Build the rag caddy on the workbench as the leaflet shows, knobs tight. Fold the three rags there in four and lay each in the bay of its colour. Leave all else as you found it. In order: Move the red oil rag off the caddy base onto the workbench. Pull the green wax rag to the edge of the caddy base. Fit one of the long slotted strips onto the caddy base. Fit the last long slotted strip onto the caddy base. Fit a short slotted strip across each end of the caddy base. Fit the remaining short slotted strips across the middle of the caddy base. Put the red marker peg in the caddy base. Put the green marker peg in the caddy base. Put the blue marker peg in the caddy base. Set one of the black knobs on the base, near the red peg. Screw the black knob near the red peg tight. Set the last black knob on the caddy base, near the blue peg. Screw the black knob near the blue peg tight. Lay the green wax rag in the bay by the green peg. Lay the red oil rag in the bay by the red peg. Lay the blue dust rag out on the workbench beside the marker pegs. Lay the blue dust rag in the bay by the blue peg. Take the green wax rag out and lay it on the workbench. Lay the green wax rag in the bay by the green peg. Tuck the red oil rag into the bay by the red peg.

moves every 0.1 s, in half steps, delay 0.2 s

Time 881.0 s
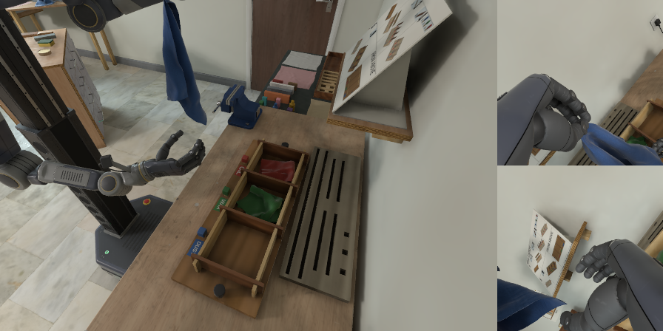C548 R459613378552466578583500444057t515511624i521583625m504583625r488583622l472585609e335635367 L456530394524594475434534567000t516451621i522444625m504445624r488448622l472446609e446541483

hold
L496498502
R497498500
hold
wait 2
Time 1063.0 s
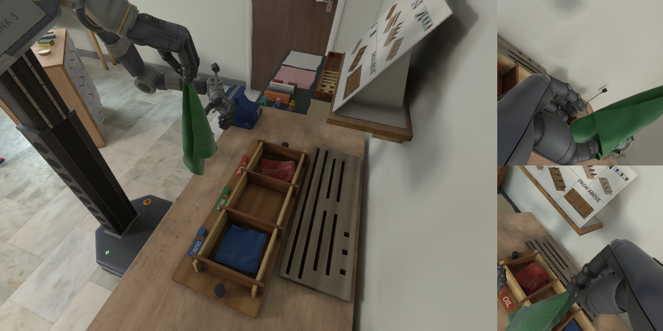C548 R466566380520597512597479514000t513543624i523548625m504550627r488547621l472549609e386551312 L472619414460491409408500540042t515482625i521425626m504424626r487424622l472422609e393629491

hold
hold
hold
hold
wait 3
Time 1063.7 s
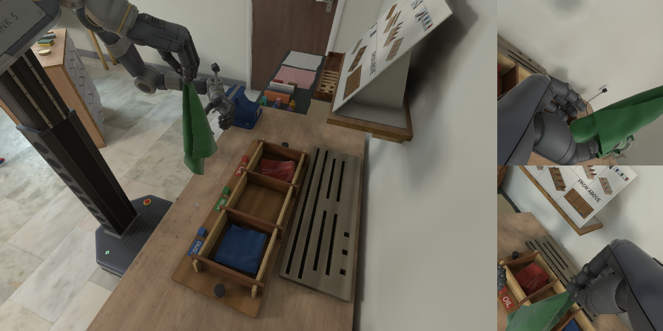C548 R466566380520597512597479514000t513543624i523548625m504550627r488547621l472549609e386551312 L472619414460491409409500540042t515482625i521425626m504424626r487424622l472422609e393629491

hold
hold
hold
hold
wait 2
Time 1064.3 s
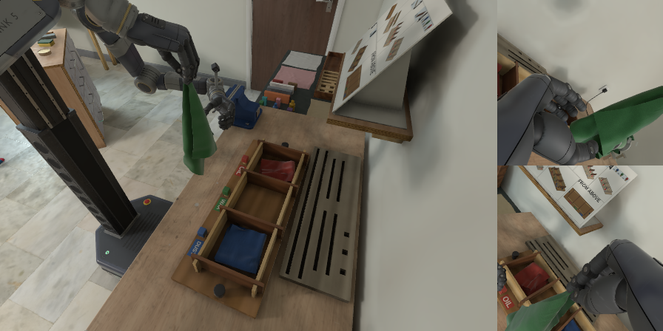C548 R466566380520597512597479514000t513543624i523548625m504550627r488547621l472549609e386551312 L472619414460491409408500540042t515482625i521425626m504424626r487424622l472422609e393629491

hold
R497498500500496500500 Lm500501500
R497498500500492500500 L496498499500502500500t500499500i500501500r500501500l500501500
R497498500500488500500 L496498496
R496498499500486500500 L496498496i500502500r500501500e509496508
R497498497500484500500 L496496496501502499500i500501500m500501500
